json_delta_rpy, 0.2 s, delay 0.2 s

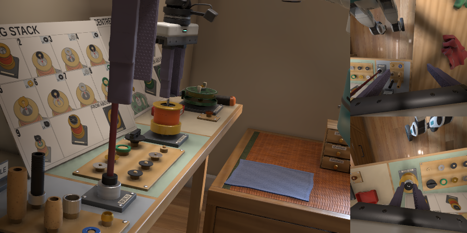R 468 -379 122, 0 0 -100, 48 88 0, 29. L 454 238 265, 0 0 -100, 0 100 0, 128. Base. Camera 355 807 380, 8 -96 -26, -99 -11 10

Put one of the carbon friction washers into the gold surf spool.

{"right": {"grip": 0.20}}
